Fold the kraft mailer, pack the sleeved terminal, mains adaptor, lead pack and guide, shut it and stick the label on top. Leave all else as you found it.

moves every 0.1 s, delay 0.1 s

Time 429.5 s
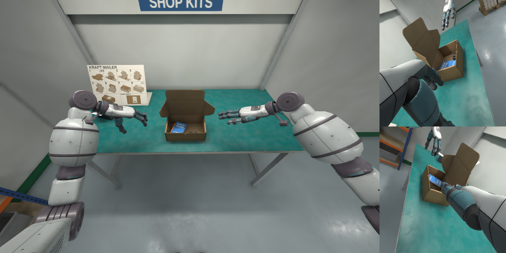C548 R574632366491599506411489545035t572628592i538677619m506689626e647607255 L427633368509599506410511458095t522500653i530384654m506384654e393635261 E500548

Lt565444486i504460484m500463496
Lt564415463i507449470m500447486
Lt525403444i506463476m501446474
Lt488424451i503481485m501464477
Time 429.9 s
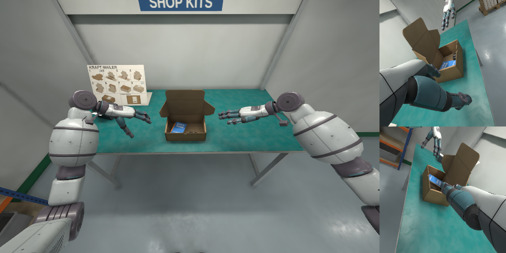C548 R574632366491599506411489545035t572628592i538677619m506689626e647607255 L427633368510599506410511458075t596433631i535338634m506338647e393635261 E500548

Lt477458473i501490490
Lt485484490m500494494
Lt491494498i500499499
R500500512 L500500511i500501500m500499498
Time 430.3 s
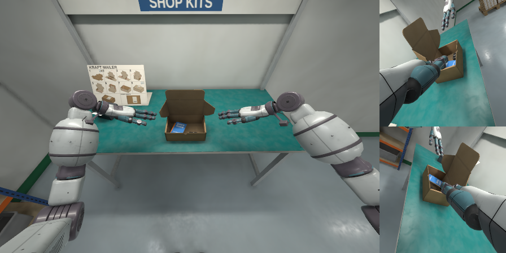C548 R574632366491599506411489545035t572628592i538677619m506689626e647607255 L427633368510599506410511458036t578375593i537326623m506312628e393635261 E500548

R501500535501500500500 L501500529t498499499
R499500553 L502500544500499500500i501498496
R496501559 L505502550t499499499i501496495
R491501554 L509501547501499500500t499499500e516487536
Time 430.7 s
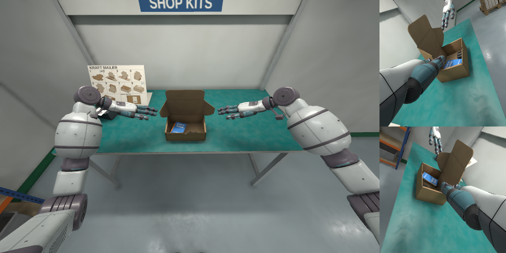C547 R574631379491599507411489545035t572628592i538677619m506689626e641608266 L427632378510599506410511458034t574373592i537326623m506311626e394631270 E500548

R484499547501500500500 L515499540
R478498537 L519498533
R474498527 L521499527
R473499518 L522500520t501500500
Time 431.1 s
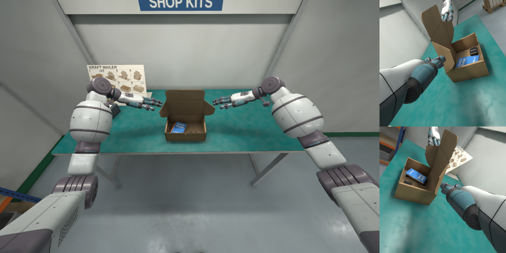C548 R567632400490599506411489545035t572628592i538677619m506689626e626607286 L434632397510599506410511457035t573372592i538323619m506311626e402625286 E500548

R474500510 L520500511t499500500
R477500505 L518500504t501500500
R479500501 L516500501
R485499500 L513499500t499500500
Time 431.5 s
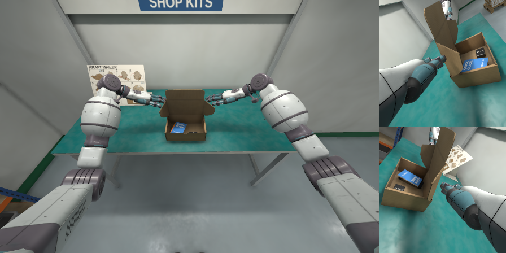C548 R557632404491599506411489545035t572628592i538677619m506689626e621608290 L442633401509599506410511457035t575373592i538323619m506311626e406625288 E500548

R493499500 Lt499500500
Lt498499500
hold
L500500500
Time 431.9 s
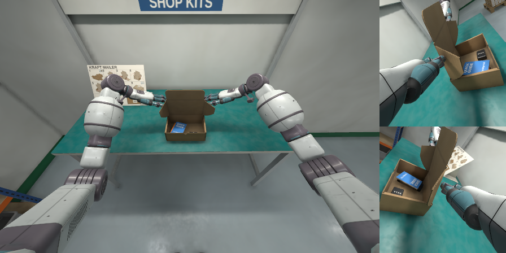C548 R554632404491599507411489545035t572628592i538677619m506689626e620608290 L445633401509599507410511457035t573372592i538323619m506311626e407625289 E500548

Lt500500501
Lt501500500
Lt499500500
hold
hold
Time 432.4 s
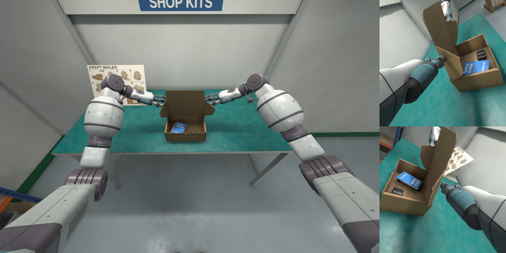C548 R554632404490599507411488545035t572628592i538677619m506689626e620608290 L445633401509599507410511457035t574372592i538323619m506311626e407625289 E500548

R496501494 L503499496
R493502488501500500500 L505498493
R493503487 L506498492
R495502489t499501500 L505499494t500499500
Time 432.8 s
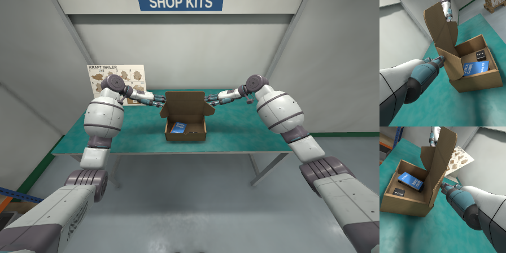C548 R552632401490599507411488545035t572628592i538677619m506689626e621609288 L446632399509599507410511457035t572372592i538323619m506311626e407626287 E500548

R494502491 L505501496
R493503492t501500500 L505502497t501500500
R491503493 L506502497i500500501
R490502493 L506501497t501500500
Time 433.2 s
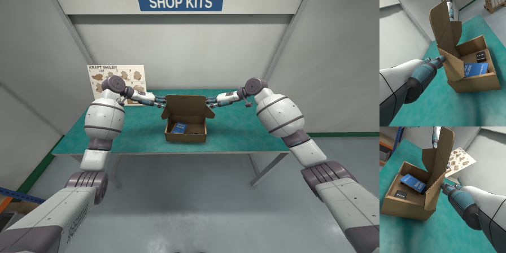C548 R550633398490599508411488545034t571629592i538677619m506689626e622611286 L448632398510599507410512457035t573372592i538323619m506311626e408627286 E500548

R489501495 L505500498t499500500i500500501
R491500497t502499500 L505500498t501500500
R494500499 Lt499500500i500500499
Rt499500500 Lt499500500
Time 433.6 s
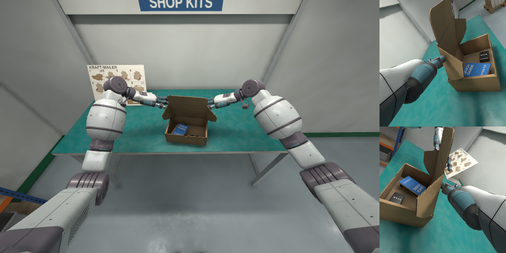C548 R545633396491599508411488545035t573628592i538677619m506689626e621612286 L450632397510599507410512457035t574372592i538322620m506311626e409628286 E500548

R500500500 Lt498500500
L500500500t499500500i500498497
R502500500 L499500500i500501500
R514500504 L496500501501501500500t501500500
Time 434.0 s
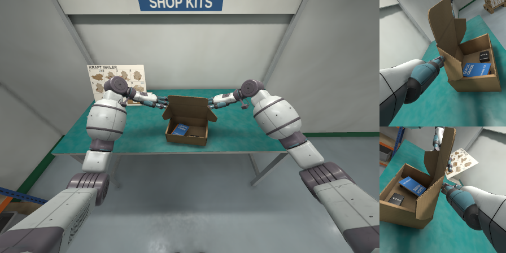C548 R545633395490599508411488545035t572628592i538677619m506689626e621612286 L450632397510599507410511457033t571372592i537326623m506311626e409628286 E500548

R529500506 L493500502i500501500
R543500500 L495500502501503500500i500494493
R550500489 L499500502502504500500
R546498474502500504500 L501500501502504500500
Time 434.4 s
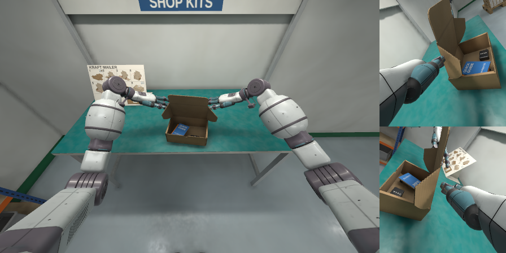C548 R556633396491599508411488545035t572628592i538677619m506689626e625611283 L448633397510599508409512459032t572372592i537329627m506311626e408627286 E500548

R536495462504500507500 L501500501502504500500i501496495
R522495457505500508500 L501500501502504500500i500500499
R510495460504501507500 L500500502502504500500
R496498467502500504500 L500501502501504500500i500500499e503499504
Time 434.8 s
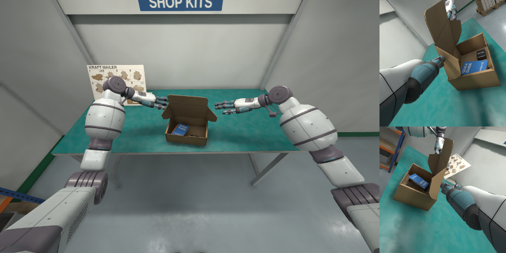C548 R571631383483598513413479544035t572628592i538677619m506689626e638612265 L449633398511599510407514465033t572372592i537326624m506311626e407627287 E500548

R487500476500500502500 L500501502501504500500i501495494
R488502488 L500501502501503500500
hold
R499500500
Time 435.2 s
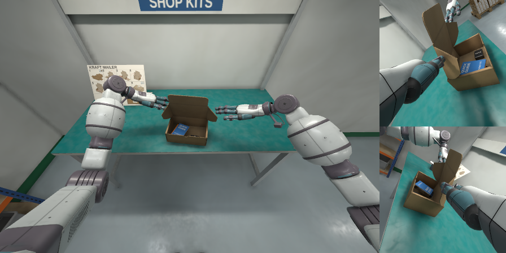C548 R568631373479597516414474544035t572628592i538677619m506689626e642613255 L449633399511599512405514471033t572372592i537326624m506311626e408626288 E500548

Li500500499
R500500499 L501500499
R497502494501501500500 L504500499i500500499
R494504489501503500500 L507501498501500500500i501495493
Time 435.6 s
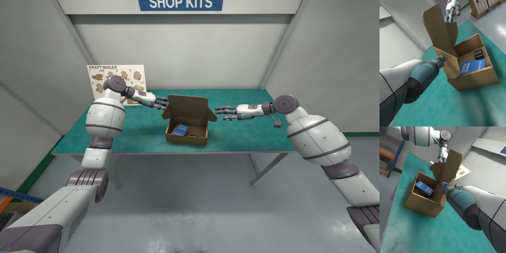C548 R568631373479597515414474544035t572628592i538677619m506689626e642613255 L449633399511599512405514471032t572372592i537328626m506311626e408626288 E500548

R491504485500505500500 L507501497
R491502485500508500500 L504500497499499500500
R489501485499509501500i500500501 L503499499
R488501486499509501500 L503499499498500501500i500496495
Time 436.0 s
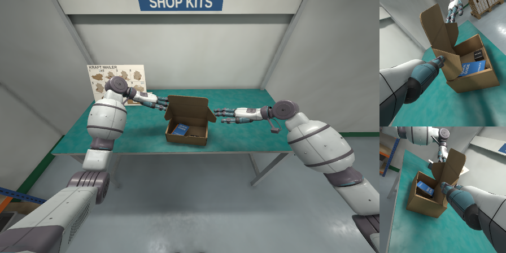C548 R565632367480597517417474550035t572628592i537677619m506689626e643614249 L451633398512599512406515471033t572372592i537327624m506311626e409627287 E500548

R488501488499509501500i501500500 L503500499
R489501490499508500500i502501499 L502500500
R492501494 L502500499499500500500i500501500
hold
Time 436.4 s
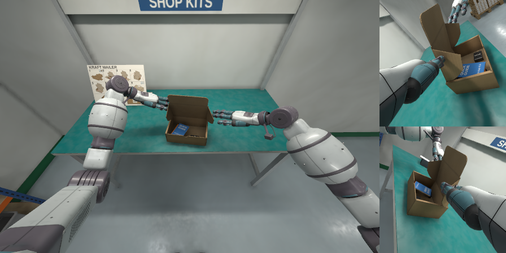C548 R560632362481597518426474562035t572628592i536677620m506689626e644616244 L452633397511599510405513470033t572372592i537326623m506311626e409627288 E500548

R499500500i503501498
Li501494492
R500499500500500500500
Ri502500499 L500500499500499500500
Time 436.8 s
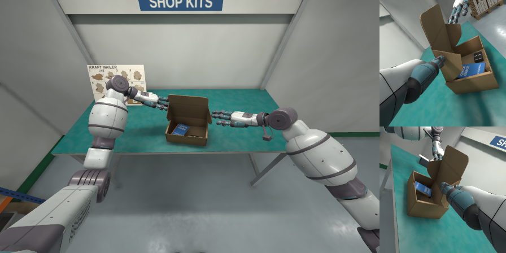C548 R560632362482597518426474562035t572628592i537677619m506689626e644616243 L452633397511599509405513470032t572372592i537329627m506311626e409626288 E500548

R498501498501501500500 L500501497500496500500
R496502497501502500500i501500500 L500501494500492500500
R494502496502503499500 L500501491500490500500
R493502496502503499500 L500500490500489500500i500501500
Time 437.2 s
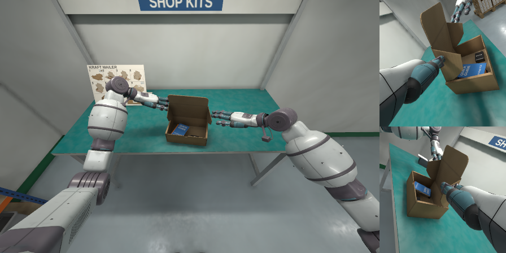C548 R558633361482596520428473564035t572628592i538677619m506689626e643618242 L452633395511599510408514463033t572372592i537326624m506311626e409630284 E500548

R491502494501504500500i501499501 L500501488500486500500
R488502492500506500500i501499501 L501501486500482499500t501500499i500496495
R486503491500507499500 L502501484500480499500e509521472
R485502491500507499500i502499501 L503501483501480499500
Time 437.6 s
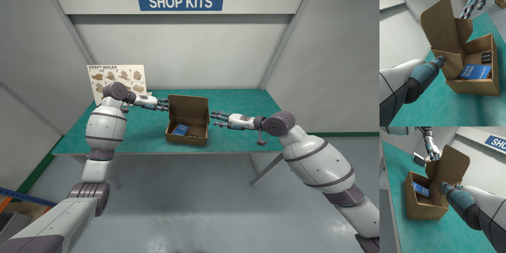C548 R555633359483596522432472568035t572628592i537677619m506689626e641620239 L452633391510599511417514447032t572372592i537329627m506311626e409634277 E500548

R486502493500507499500 L505501483500480499500t499499499
R486502493500507500500 L506502484500480499500
R485501494500507500500i503500501 L508501485500480500500t499499500
R486500495500506499500i503500501 L508501486500481500500
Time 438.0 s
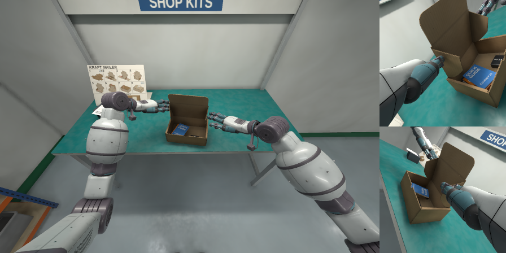C548 R550634356485596524441472576035t572628592i537676620m506689626e636626237 L453634384509599514436516425032t571371591i537326624m506311626e414643266 E500548

R491500497500504499500i503501499 L506501491500488500500t502501500
hold
Lt504502500
Ri501502498
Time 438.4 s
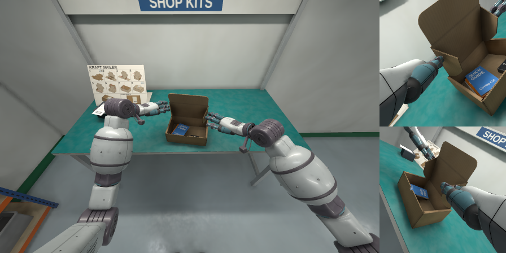C548 R546634355487596525446472580035t572628592i538676621m506689626e632630237 L455634381507599515451517415032t570371591i537326624m506311626e419647260 E500548

hold
hold
R499506496503499499500i501502497 L500505497505500501500t504501500
R498512493506499499500 L500511495509500500500
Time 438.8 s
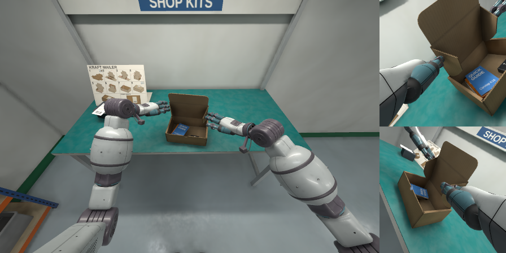C548 R546634355487596525446472579035t572628592i538677620m506689626e632630236 L455634381507598516451517415033t571372592i537326624m506311626e419647258 E500548

R498516491507500499500 L500514492511501499500t501501500e506514466
R498514492507500499500i501500500 L500512493512501499500t501501500
R499516493507500499500i500499501 L500514495512500499500
R499517495507500499500 L500515497512500499500i500501500
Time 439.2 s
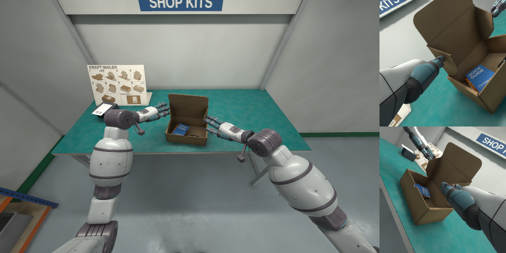C548 R546639353488594533445466577036t572628592i538679617m506689626e631632228 L455638379509595529451530418033t571372592i537326624m506311626e421651248 E500548

R499517496507500498500i500499501 L499516497512500499500t503501500
R499517496507500498500i500500501 L499515497512501499500t502501500i501496494
R499518496507500499500i499500501 L500515498512501498500
R499518497507500499500m501500499 L500515499512500498500t501500500
